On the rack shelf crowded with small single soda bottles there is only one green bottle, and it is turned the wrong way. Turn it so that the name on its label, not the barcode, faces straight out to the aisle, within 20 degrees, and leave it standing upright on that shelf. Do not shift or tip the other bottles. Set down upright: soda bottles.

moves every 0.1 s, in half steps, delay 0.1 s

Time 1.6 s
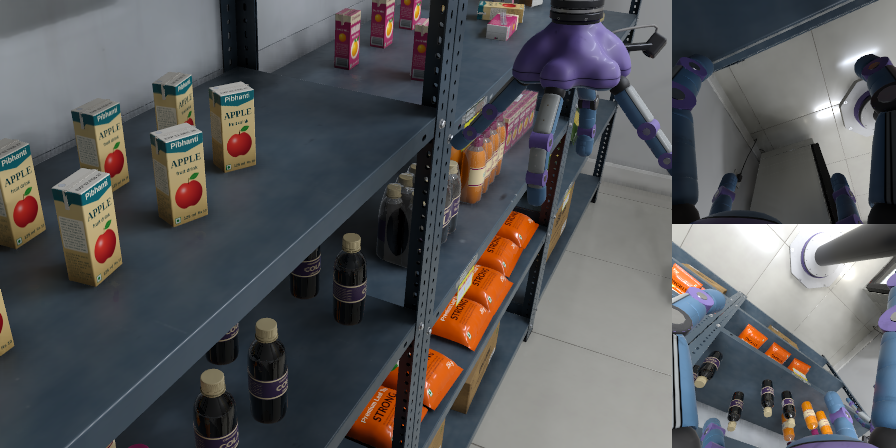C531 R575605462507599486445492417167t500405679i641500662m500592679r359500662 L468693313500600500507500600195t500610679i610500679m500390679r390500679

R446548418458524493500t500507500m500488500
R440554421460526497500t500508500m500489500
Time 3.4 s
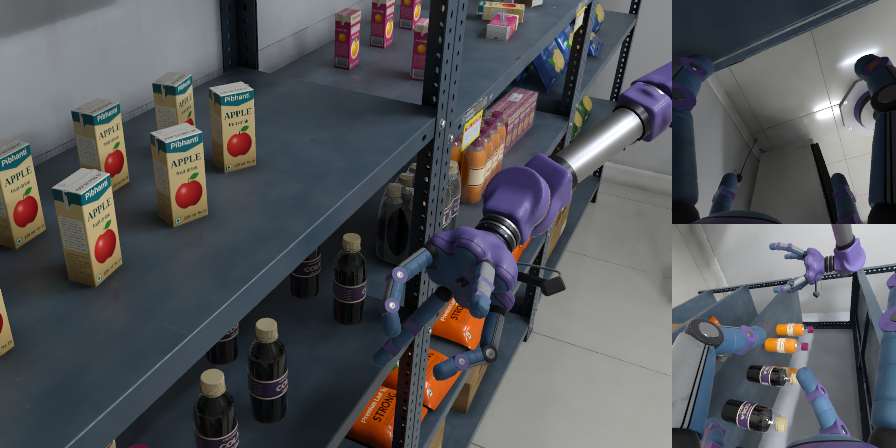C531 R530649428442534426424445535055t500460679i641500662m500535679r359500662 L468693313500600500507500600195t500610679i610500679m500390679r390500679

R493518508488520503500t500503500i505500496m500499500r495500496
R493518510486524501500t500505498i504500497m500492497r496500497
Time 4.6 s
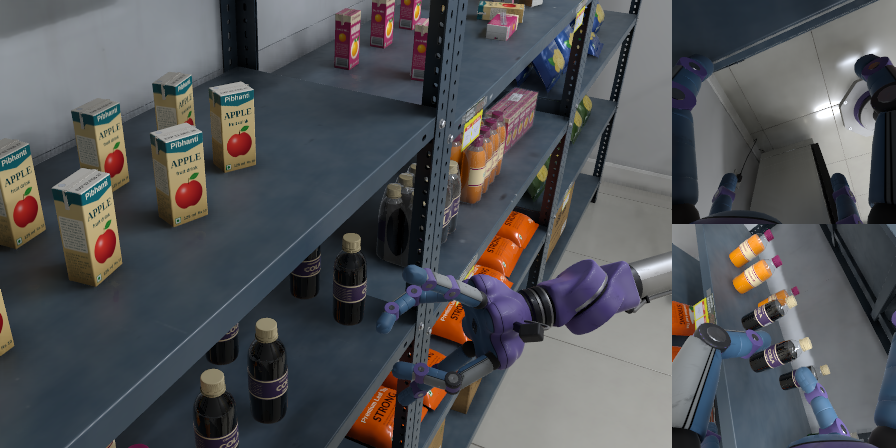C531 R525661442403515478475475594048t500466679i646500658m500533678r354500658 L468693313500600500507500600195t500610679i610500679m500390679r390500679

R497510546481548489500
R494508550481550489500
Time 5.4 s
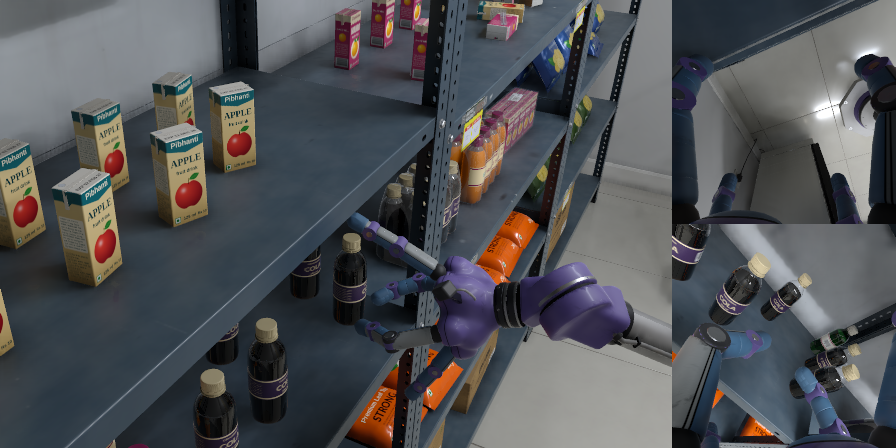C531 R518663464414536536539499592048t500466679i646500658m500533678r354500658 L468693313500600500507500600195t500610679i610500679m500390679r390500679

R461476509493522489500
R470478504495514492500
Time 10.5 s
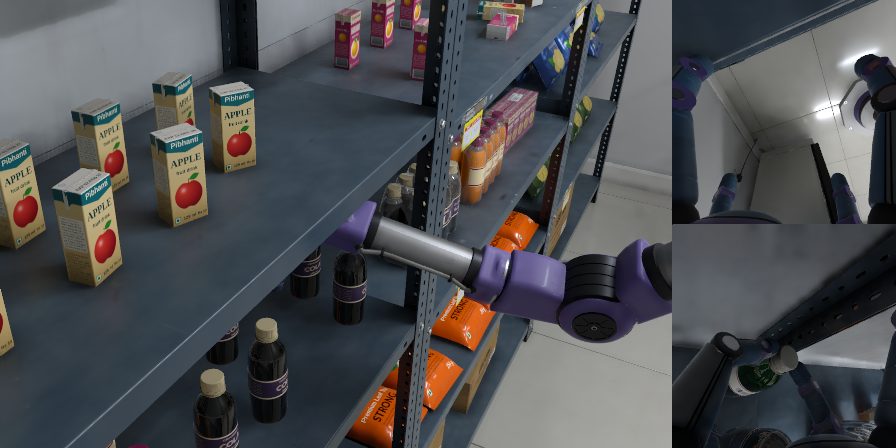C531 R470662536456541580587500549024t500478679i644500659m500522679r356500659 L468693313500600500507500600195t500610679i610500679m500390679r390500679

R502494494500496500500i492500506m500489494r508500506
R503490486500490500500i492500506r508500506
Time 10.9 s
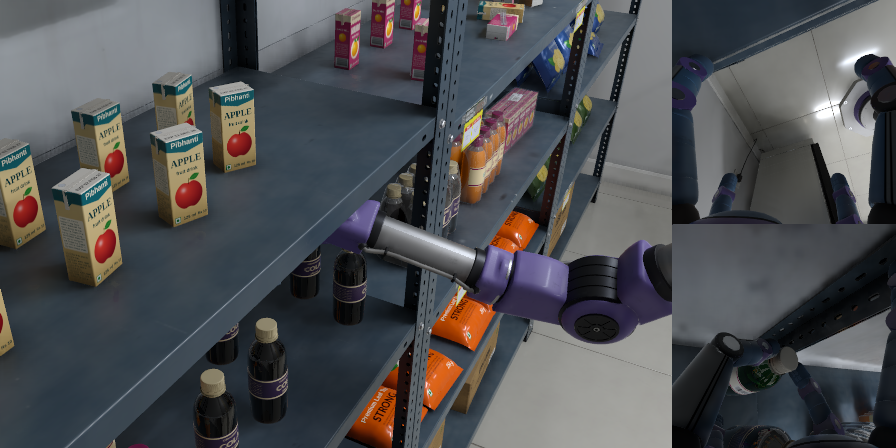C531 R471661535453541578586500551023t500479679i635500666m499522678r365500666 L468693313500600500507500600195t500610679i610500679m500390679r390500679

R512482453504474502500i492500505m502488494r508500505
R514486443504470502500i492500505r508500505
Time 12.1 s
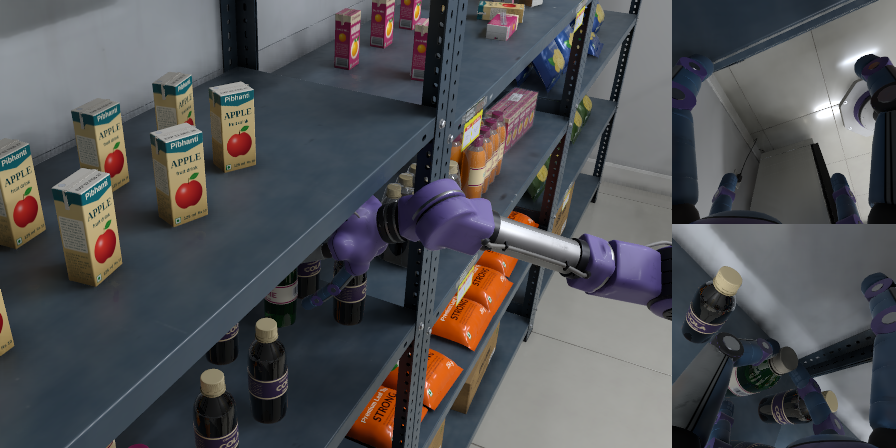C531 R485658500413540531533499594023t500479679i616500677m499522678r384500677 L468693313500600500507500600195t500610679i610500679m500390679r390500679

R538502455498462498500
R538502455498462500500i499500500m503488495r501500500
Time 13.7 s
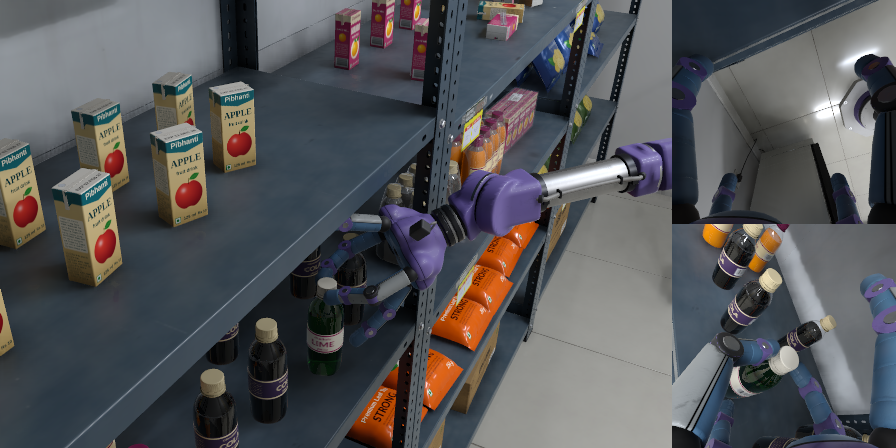C531 R503662476413541474471500596023t500479679i615500677m501522678r385500677 L468693313500600500507500600195t500610679i610500679m500390679r390500679

Rt500499500m500501500
Rt500497500m500503500
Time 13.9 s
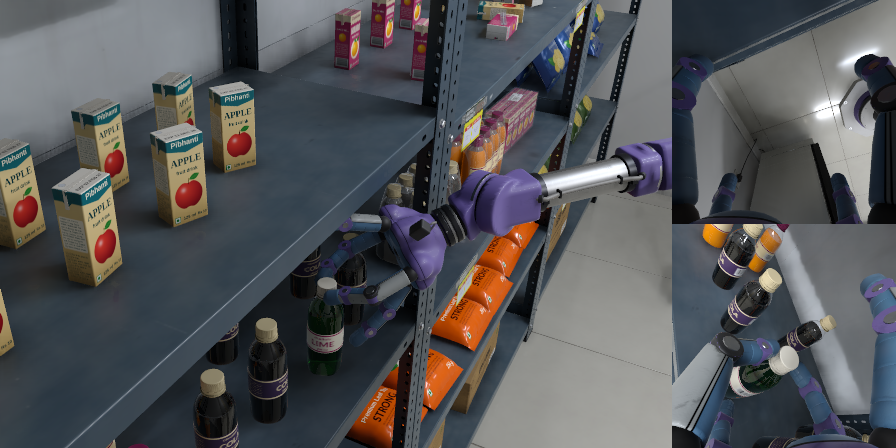C531 R503662476413541474471500596024t500479679i615500677m501522679r385500677 L468693313500600500507500600195t500610679i610500679m500390679r390500679

R500502500t500495500m500505500
Rt500488500i515500492m500512500r485500492
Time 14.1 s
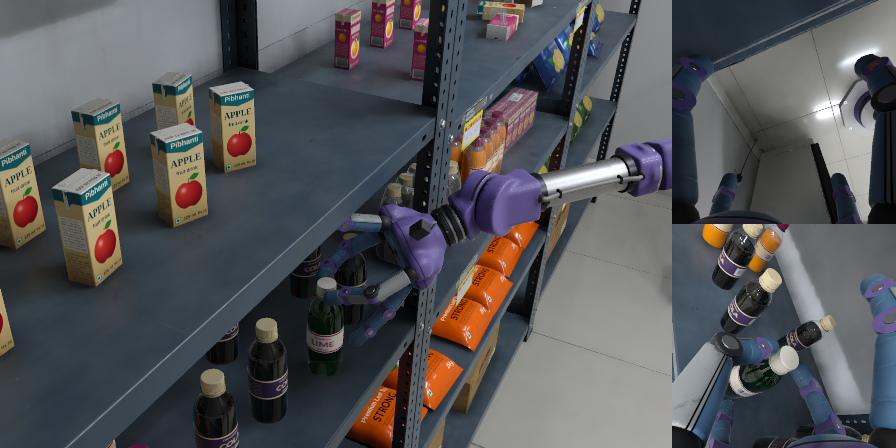C531 R503662476413541474471500596027t500478679i615500677m501524679r385500677 L468693313500600500507500600195t500610679i610500679m500390679r390500679

Rt500490500i517500491r483500491
Ri517500490m499509500r483500490
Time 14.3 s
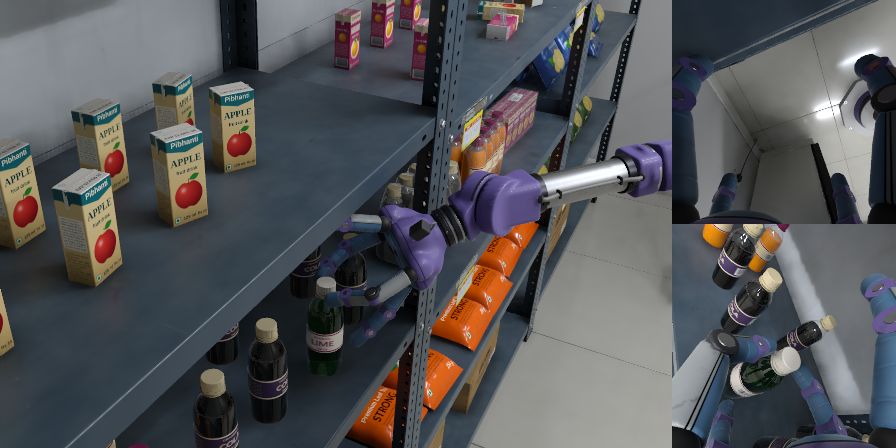C531 R503662476413541474471500596036t500473679i618500676m501528679r382500676 L468693313500600500507500600195t500610679i610500679m500390679r390500679

Ri516500489m499502500r484500489
Ri514500489m500499500r486500490
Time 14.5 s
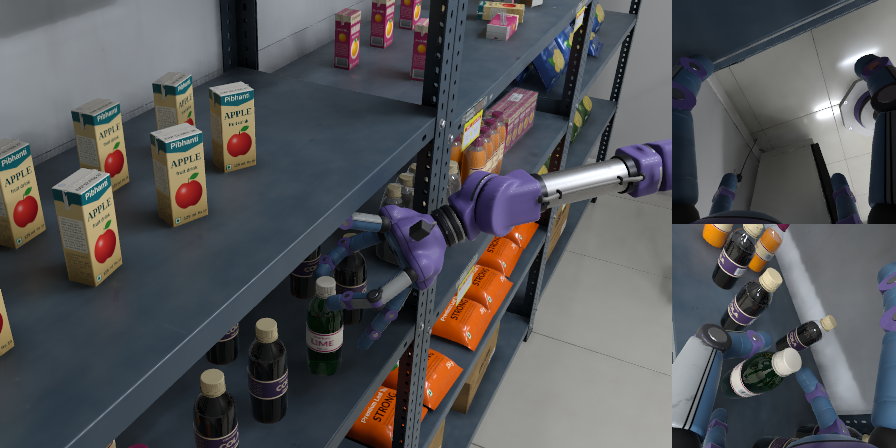C531 R503662476413541474471500596049t500467679i631500669m501535679r369500669 L468693313500600500507500600195t500610679i610500679m500390679r390500679

Rm500498500r490500492
R500500500500502500500i506500495r495500495
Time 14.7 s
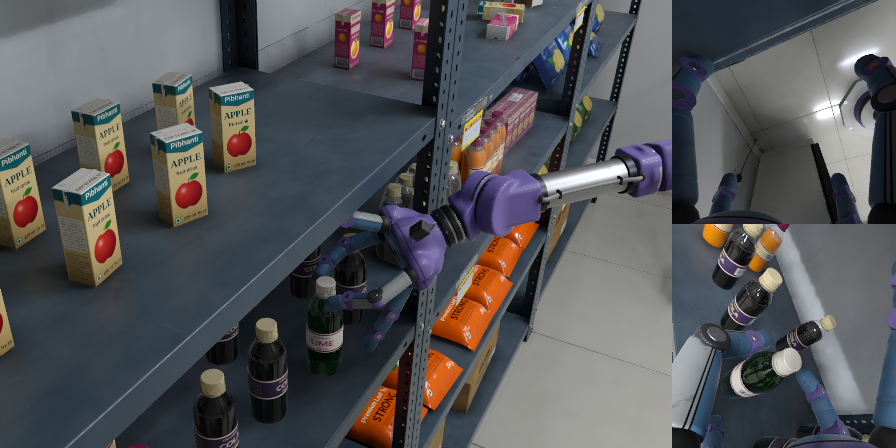C531 R503662476413541474471500596049t500466679i640500662m500535679r360500662 L468693313500600500507500600195t500610679i610500679m500390679r390500679

R500500500500504500500
R500500498500506498500r498500498
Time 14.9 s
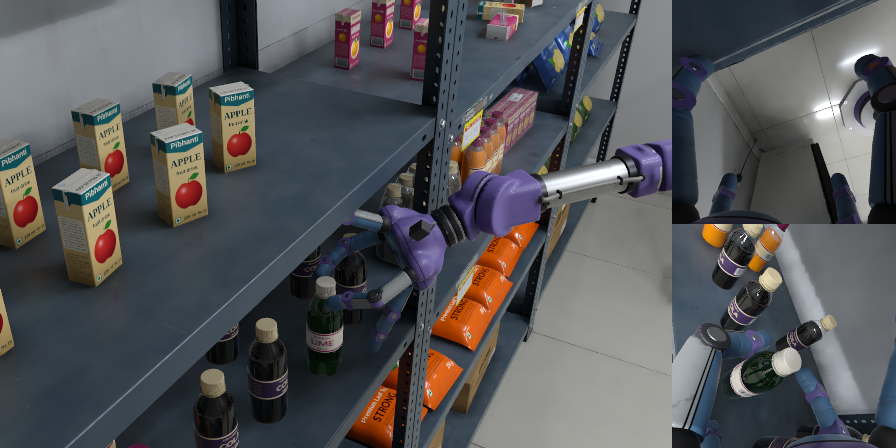C531 R503662476412541474472500596049t500466679i644500659m500534679r356500659 L468693313500600500507500600195t500610679i610500679m500390679r390500679

R500500496500510498500
R500500496500516496500
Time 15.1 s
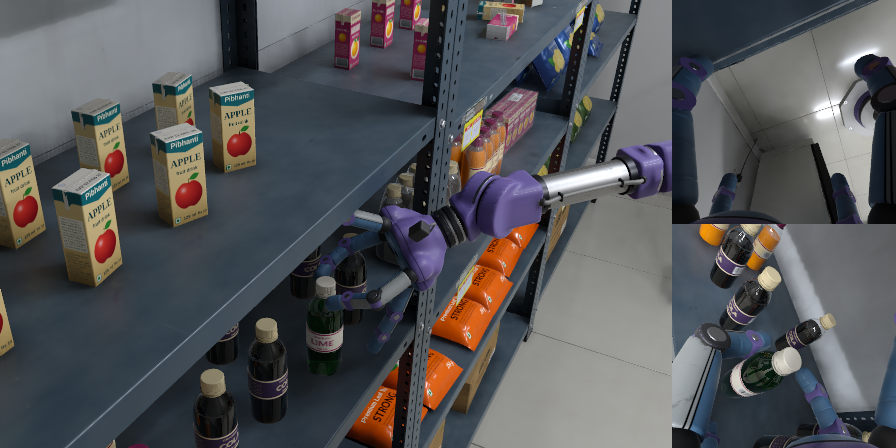C531 R503662476412541476474500596048t500466679i646500657m500534679r355500658 L468693313500600500507500600195t500610679i610500679m500390679r390500679

R500500496500522496500
R500498494500528494500
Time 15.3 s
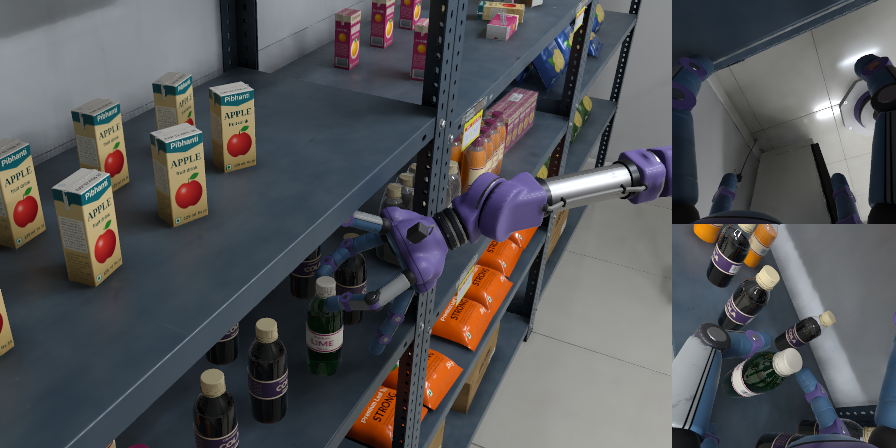C531 R503662475412542481479500598048t500466679i646500657m500534679r354500657 L468693313500600500507500600195t500610679i610500679m500390679r390500679

R500498496500534494500
R498498496500536494500
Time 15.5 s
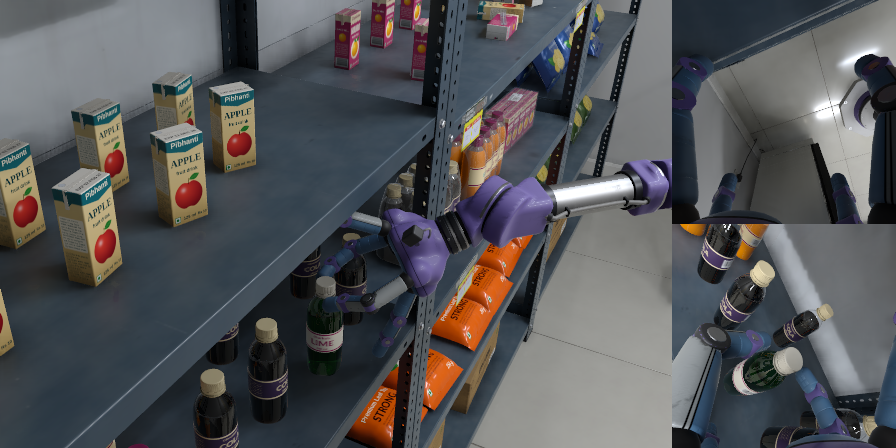C531 R503662475411544489488500599048t500466679i646500657m500534679r354500657 L468693313500600500507500600195t500610679i610500679m500390679r390500679

R498498494500536494500
R498498494500534494500
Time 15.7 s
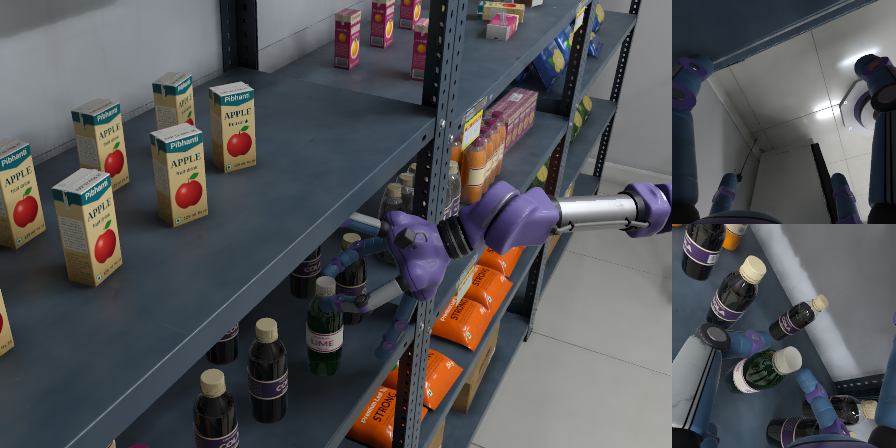C531 R503662475411546500501500600048t500466679i646500657m500534679r354500657 L468693313500600500507500600195t500610679i610500679m500390679r390500679

R498498494501534492500
R498498494499534492500
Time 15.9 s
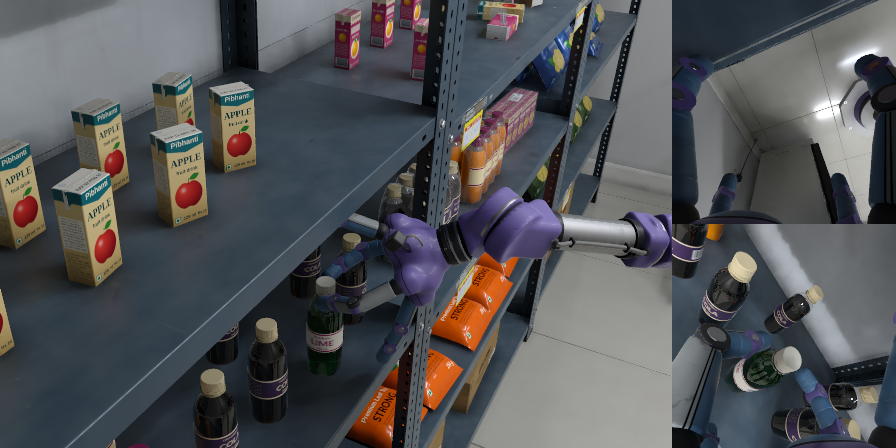C531 R503662475413548511513500599048t500466679i646500657m500534679r354500657 L468693313500600500507500600195t500610679i610500679m500390679r390500679

R497498492498534494500
R496500494498536494500
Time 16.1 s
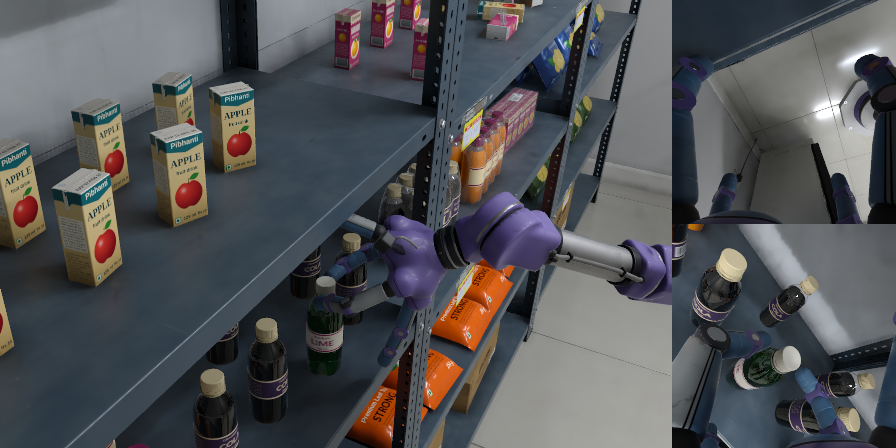C531 R503662475416550521525500597048t500466679i646500657m500534679r354500657 L468693313500600500507500600195t500610679i610500679m500390679r390500679

R496502494499536492500
R496502494497536492500
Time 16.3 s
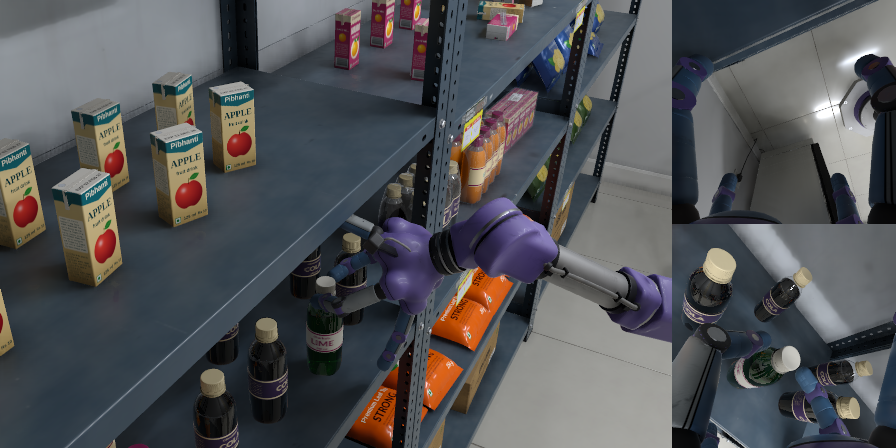C531 R503661475420552531537501593048t500466679i646500657m500534679r354500657 L468693313500600500507500600195t500610679i610500679m500390679r390500679

R496500494496536494500
R496500494496538494500
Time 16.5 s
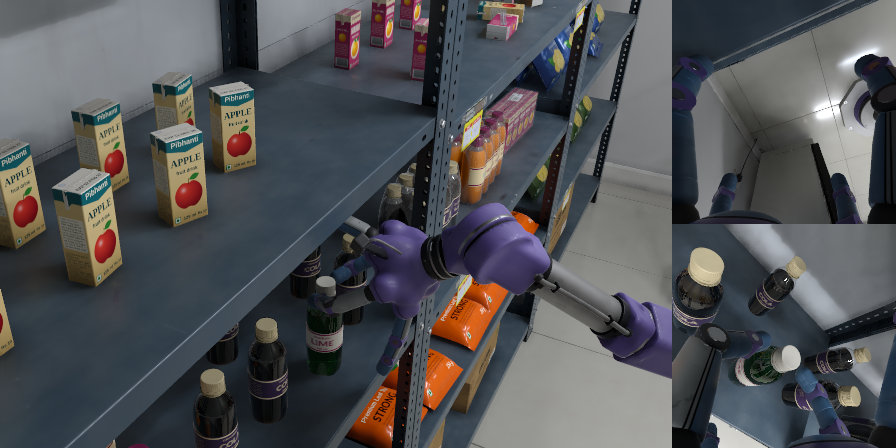C531 R503662475426555540548501588048t500466679i646500657m500534679r354500657 L468693313500600500507500600195t500610679i610500679m500390679r390500679

R494500494496538494500
R494500494496536494500
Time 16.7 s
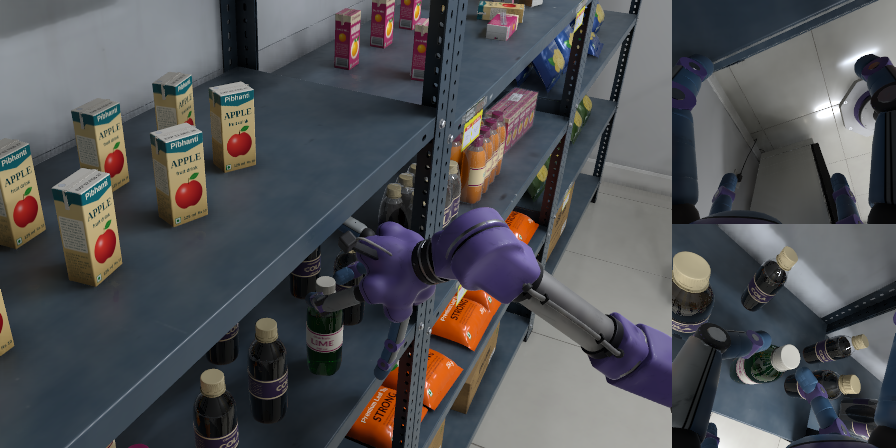C531 R503661475433557548559501580048t500466679i646500657m500534679r354500657 L468693313500600500507500600195t500610679i610500679m500390679r390500679

R494500494496536494500
R494500494496532494500
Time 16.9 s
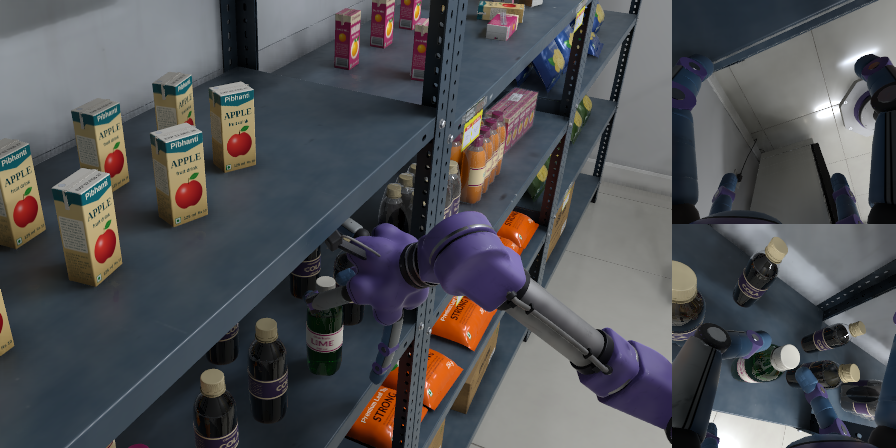C531 R503661475441559556569501572048t500466679i646500657m500534679r354500657 L468693313500600500507500600195t500610679i610500679m500390679r390500679

R494500496496528496500
R496500498498520498500
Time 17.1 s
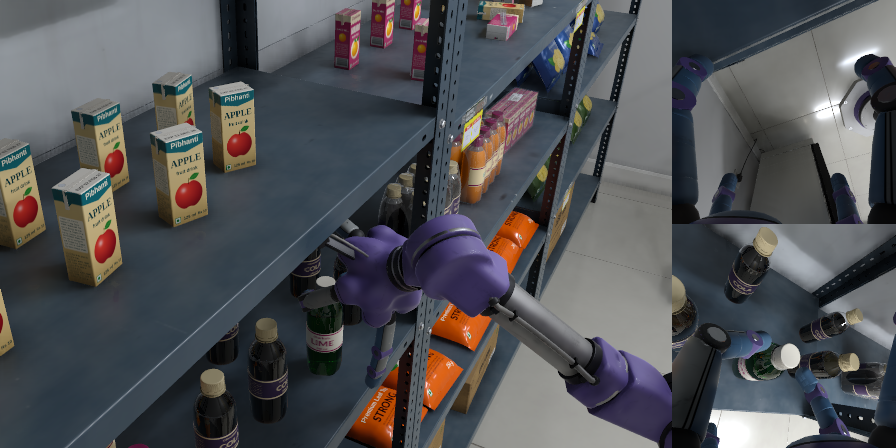C531 R503661474450561561578501563048t500466679i646500657m500534679r354500657 L468693313500600500507500600195t500610679i610500679m500390679r390500679

R496500500498514498500
R498500500498510498500
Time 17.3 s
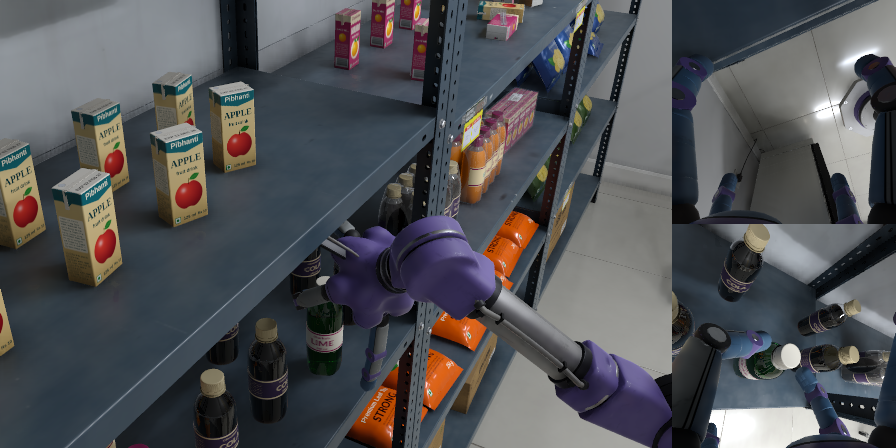C531 R503661474455562565583501556048t500466679i646500657m500534679r354500657 L468693313500600500507500600195t500610679i610500679m500390679r390500679

hold
hold
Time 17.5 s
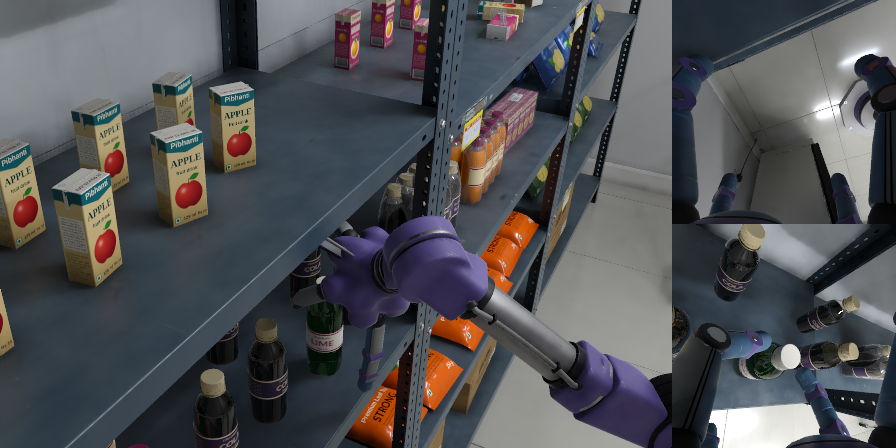C531 R502661474458563566584500554048t500466679i646500657m500534679r354500657 L468693313500600500507500600195t500610679i610500679m500390679r390500679

hold
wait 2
R500500504
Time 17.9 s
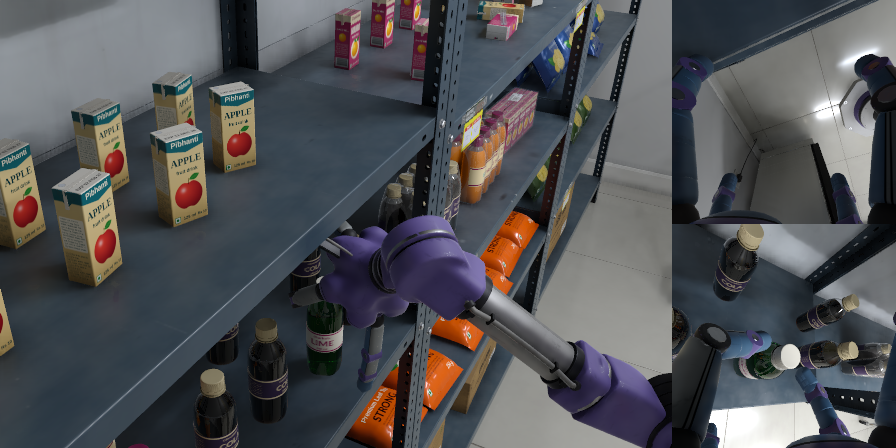C531 R502661474459563566585500553048t500466679i646500657m500534679r354500657 L468693313500600500507500600195t500610679i610500679m500390679r390500679

R499500508t500506500m500494500
Rt500512500m500488500
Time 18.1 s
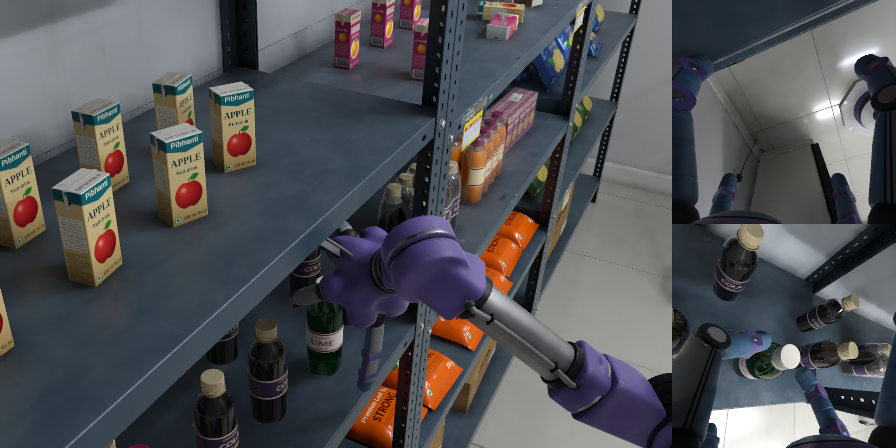C531 R502661475459563566585500553048t500466679i646500657m500534679r354500657 L468693313500600500507500600195t500610679i610500679m500390679r390500679

Rt500512500m500488500
Rt500503499m500497499
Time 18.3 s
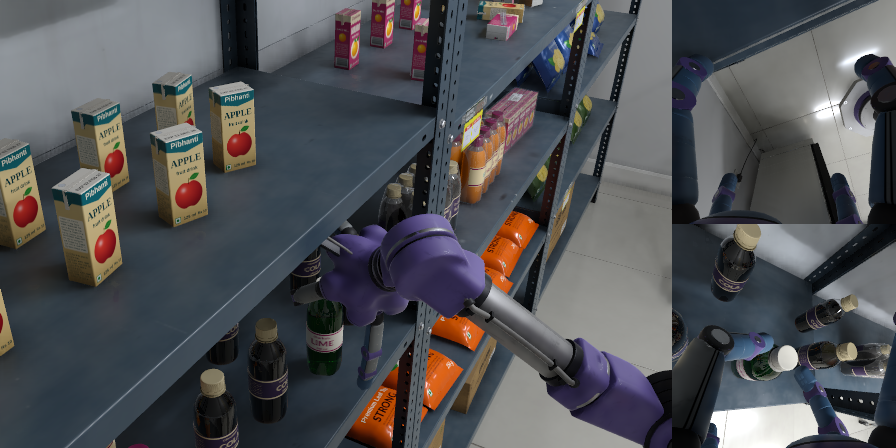C531 R502661475459563566585500553038t500472679i646500657m500529679r354500657 L468693313500600500507500600195t500610679i610500679m500390679r390500679

Rt500504498i497500502m500494497r503500503
Rt500506496i493500506m500491495r505500505
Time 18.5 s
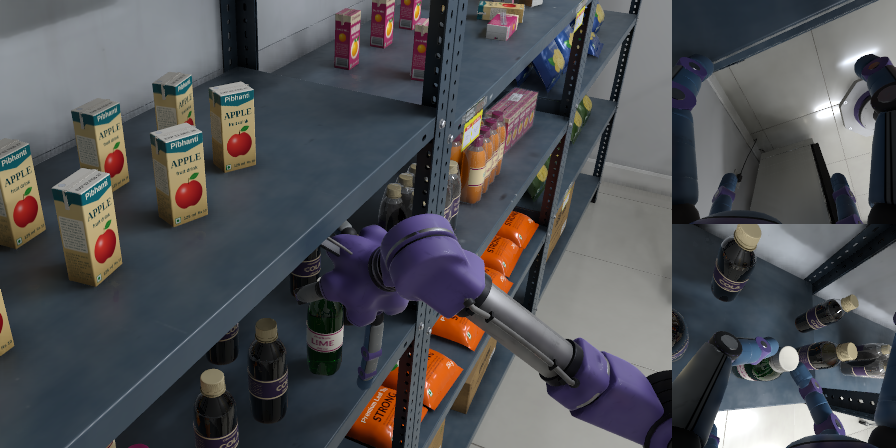C531 R502661475459563566585500553027t500477679i646500657m500524679r354500657 L468693313500600500507500600195t500610679i610500679m500390679r390500679

R500500500500498500500t500509496i492500506m500488495r508500506
R500498500500494500500t500507497i492500506r508500506
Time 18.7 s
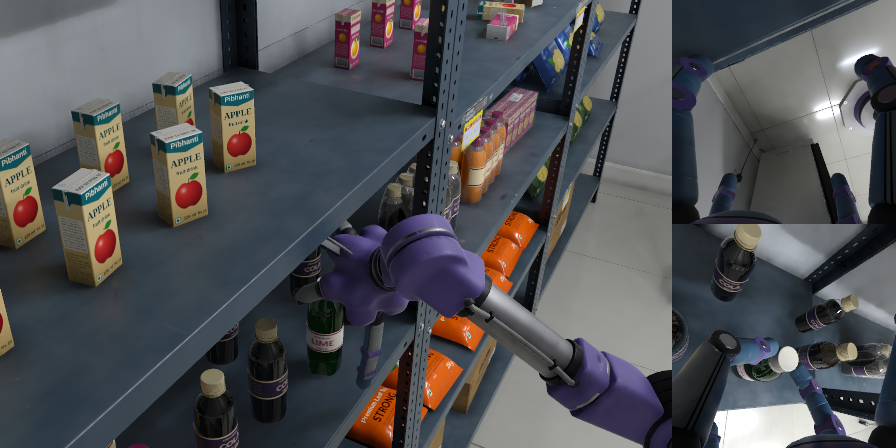C531 R502661475459563566585500553025t500478678i643500660m500522677r356500659 L468693313500600500507500600195t500610679i610500679m500390679r390500679

R502496502500488500500i492500506m500491496r508500506
R502494502500482500500i492500505r508500505
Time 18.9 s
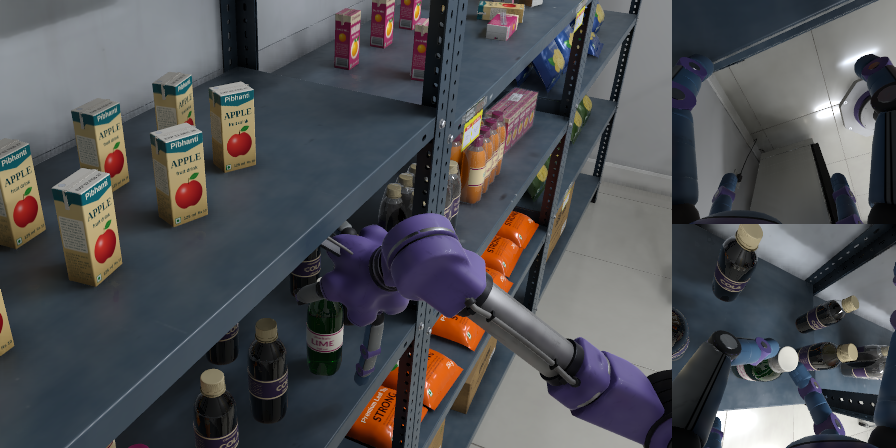C531 R502661475458563565584500554023t500478678i638500664m500521678r362500664 L468693313500600500507500600195t500610679i610500679m500390679r390500679

R502492502500478500500i492500505r508500505
R502492504500472500500i492500505r508500505
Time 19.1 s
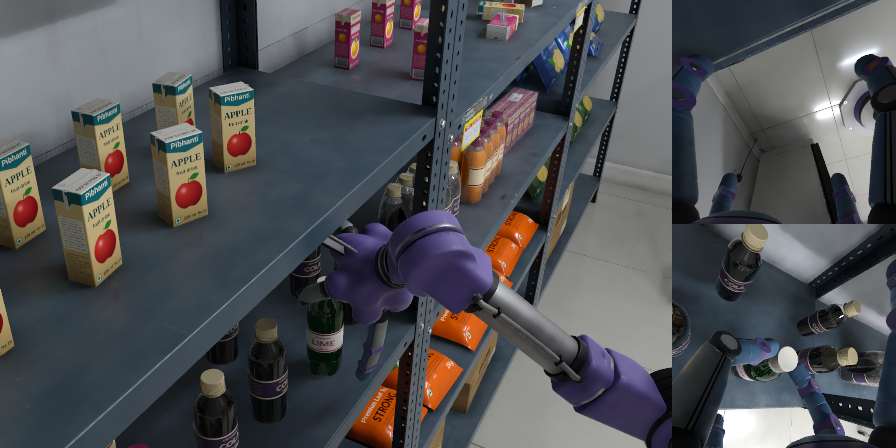C531 R502661476454563563580500559024t500478678i633500667m499521678r366500667 L468693313500600500507500600195t500610679i610500679m500390679r390500679

R504492506500466500500i492500505r508500505
R506494506500462500500i492500504m502491495r508500505
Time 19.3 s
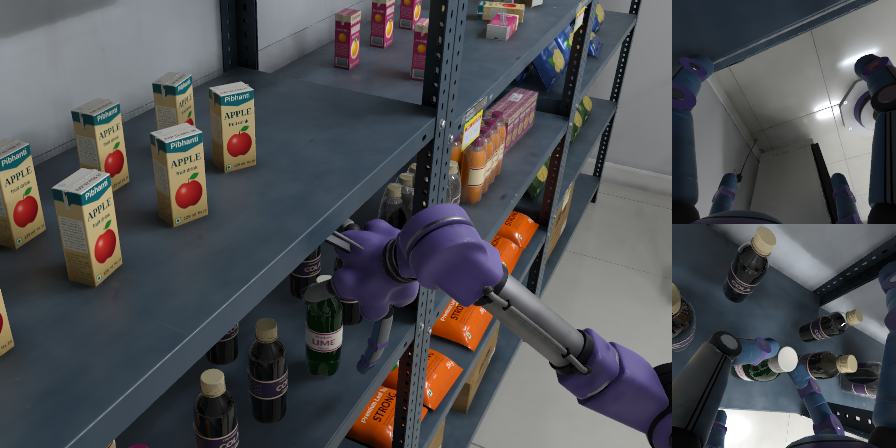C531 R502660476448563558574500567024t500478678i628500670m499521678r371500670 L468693313500600500507500600195t500610679i610500679m500390679r390500679

R504496502500462500500i492500504r509500504
R504496504500462502500i493500504r509500504
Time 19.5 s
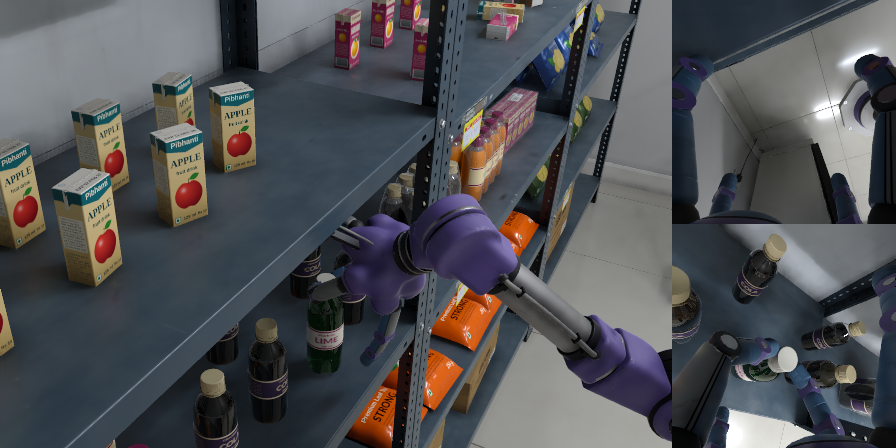C531 R502660476441563551565499576024t500478678i623500673m499521678r376500673 L468693313500600500507500600195t500610679i610500679m500390679r390500679

R504496504498462502500
R504498504498460500500
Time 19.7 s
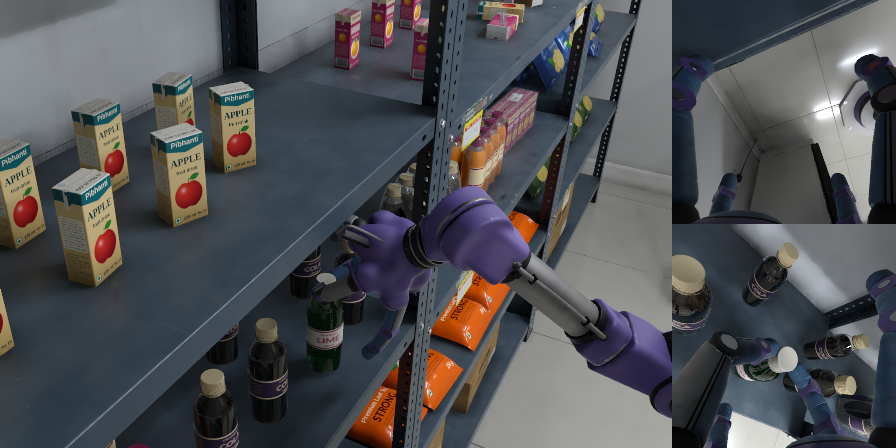C531 R502660476435563543554499584023t500478678i619500675m500521677r382500675 L468693313500600500507500600195t500610679i610500679m500390679r390500679

R502498504498460500500
R502500506498462500500
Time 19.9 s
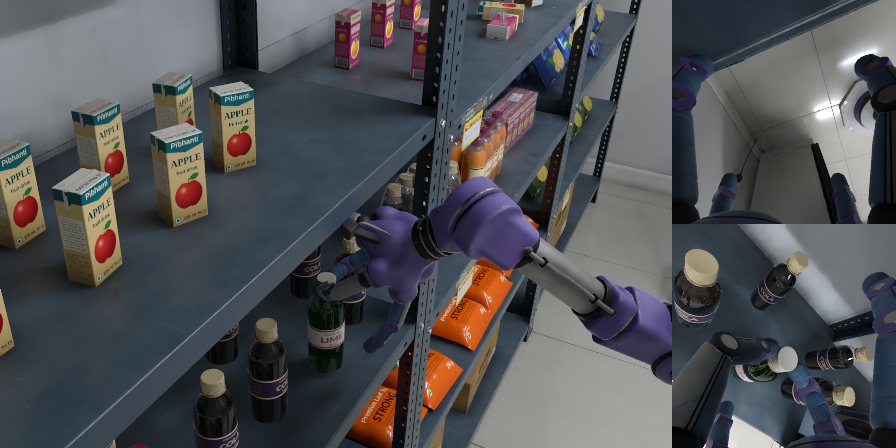C531 R503659476429563533542499591023t500478678i617500677m500521677r384500676 L468693313500600500507500600195t500610679i610500679m500390679r390500679

R504500506500462500500
R502498506500462500500
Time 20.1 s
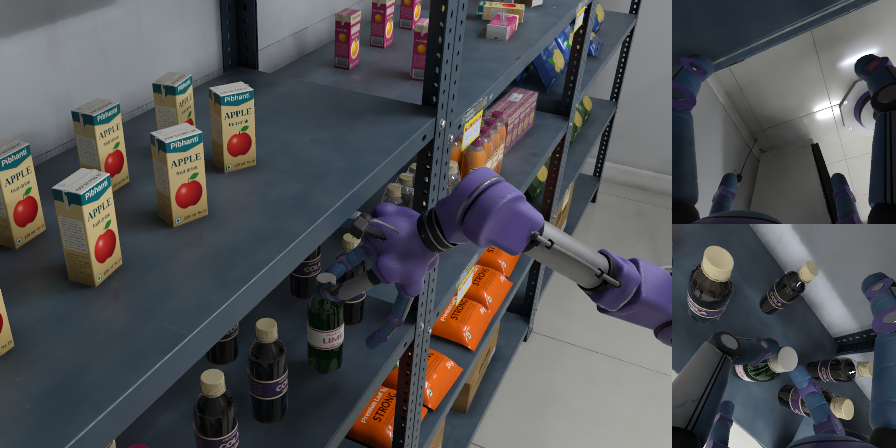C531 R503660476426563523529499596023t500478678i617500677m500521677r384500676 L468693313500600500507500600195t500610679i610500679m500390679r390500679

R502500506498460500500
R500502506498460500500
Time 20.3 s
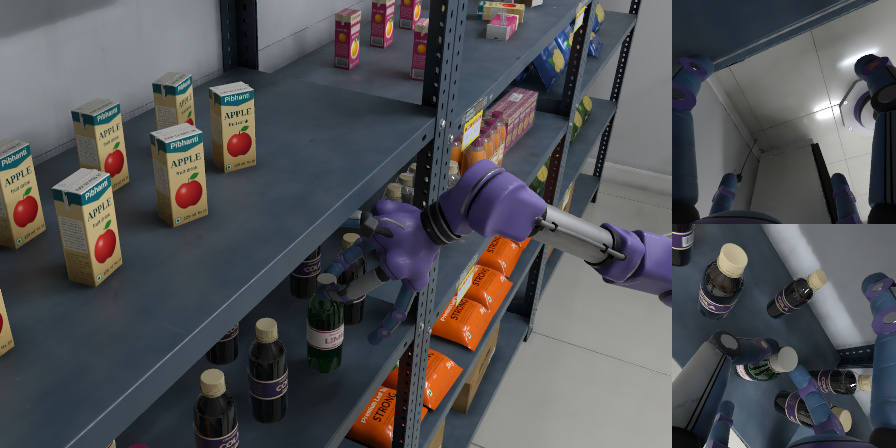C531 R503660476423563514516499599023t500478678i617500677m500521677r384500676 L468693313500600500507500600195t500610679i610500679m500390679r390500679

R500502506498462500500
R500504506498468500500
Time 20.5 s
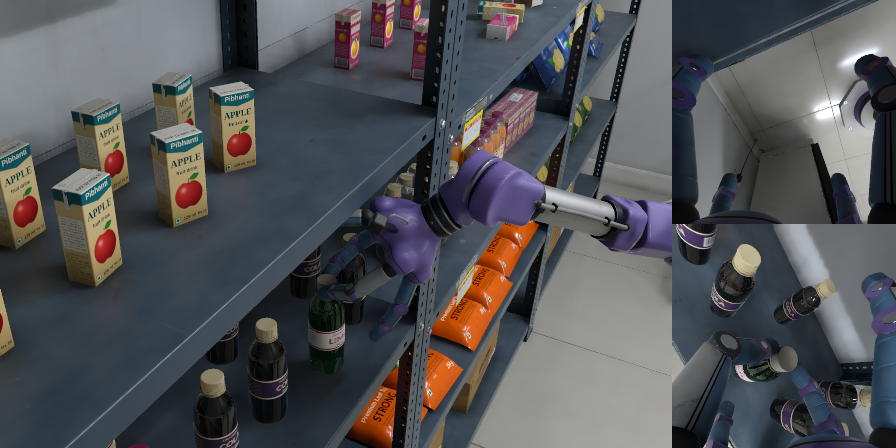C531 R503660476422563502502499600023t500478678i617500677m500521677r384500676 L468693313500600500507500600195t500610679i610500679m500390679r390500679

R499504508498472500500
R500504506500478500500
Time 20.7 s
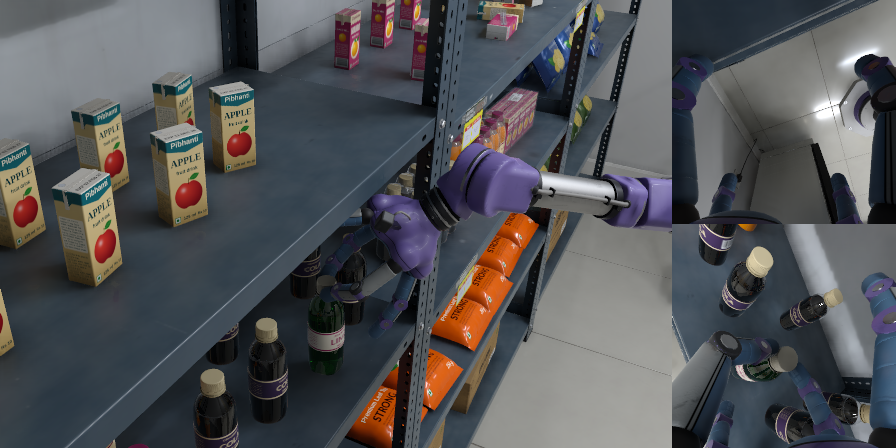C531 R503661476423563493490499600023t500478678i617500677m500521677r384500676 L468693313500600500507500600195t500610679i610500679m500390679r390500679

R500502504500486502500
R500502502500492502500
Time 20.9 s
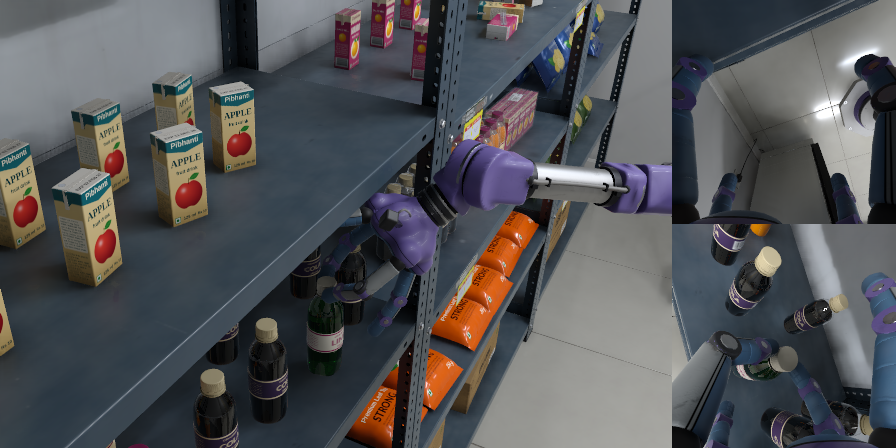C531 R503661477424563486482500598023t500478678i617500677m500521677r384500676 L468693313500600500507500600195t500610679i610500679m500390679r390500679

hold
hold
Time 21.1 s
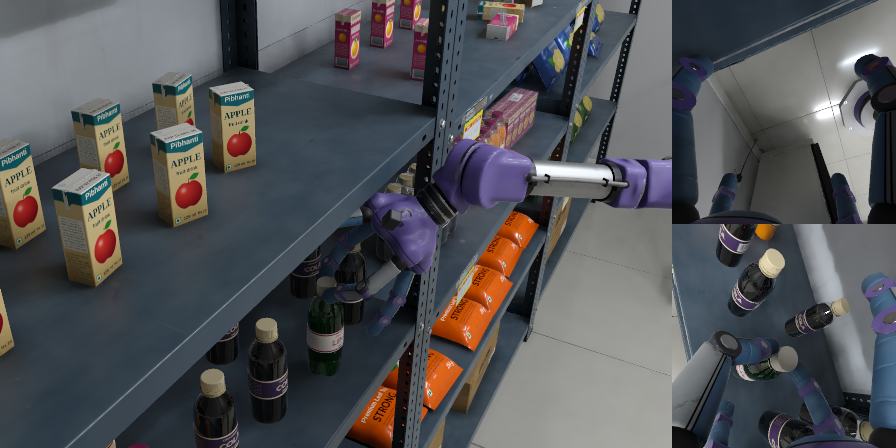C531 R503661477424563484479499598023t500478678i617500677m500521677r384500676 L468693313500600500507500600195t500610679i610500679m500390679r390500679

hold
Rt500504498m501496498
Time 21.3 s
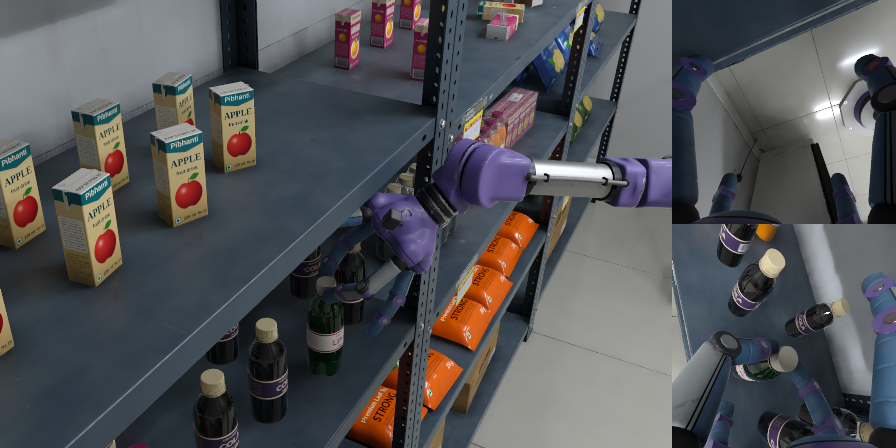C531 R503661477424563484479499598023t500478678i617500677m500521677r384500676 L468693313500600500507500600195t500610679i610500679m500390679r390500679

Rt500499500m500499500
Rt500498500m500502500
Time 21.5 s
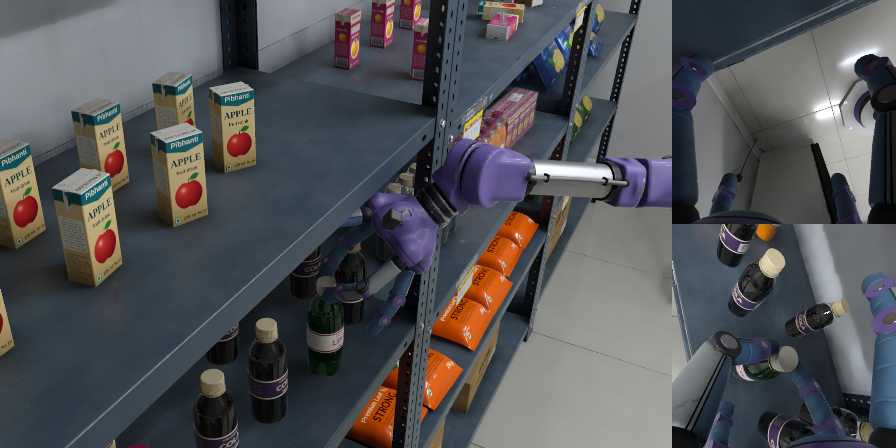C531 R503661477424563484479500598024t500478678i617500677m500521677r384500676 L468693313500600500507500600195t500610679i610500679m500390679r390500679

Rt500496500m500504500
Rt500490500i508500496m500511500r491500496
